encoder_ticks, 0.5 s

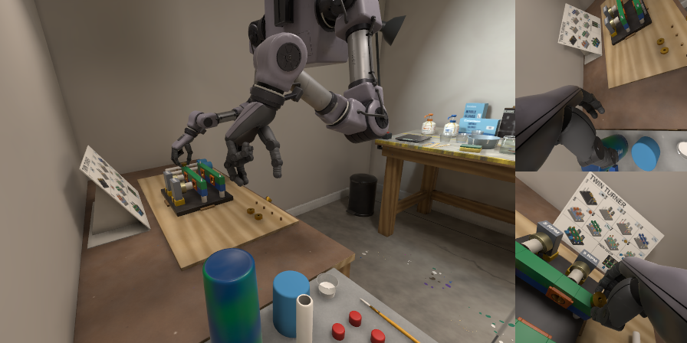R joints -17 28 105 21 -50 9, 400 -406 141, 0 1 -100, 100 -1 0, 20, tips 14 29 124, 22 65 125, 5 63 125, -12 43 56, -28 40 51. L joints 9 20 119 31 -103 -49, 450 343 298, 4 38 -93, -52 80 30, 65, tips 15 -7 125, 24 -86 125, 5 -87 125, -11 -40 66, -27 -37 60. Torso joints 796. Base. Camera 697 741 466, -50 -81 -32, -84 54 -5
1860,2362,3238,2289,1480,2154,20,14,29,124,22,65,125,5,63,125,-12,43,56,-28,40,51,2145,2278,3398,2402,878,1489,65,15,-7,125,24,-86,125,5,-87,125,-11,-40,66,-27,-37,60,796,0,0,2048

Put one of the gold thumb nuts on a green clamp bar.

1966,2134,3141,1744,1217,2827,5,19,50,117,21,52,121,5,53,121,-12,42,56,-27,40,51,2145,2278,3398,2401,878,1489,65,15,-7,124,24,-86,126,5,-88,125,-11,-40,65,-27,-37,60,796,0,0,2048
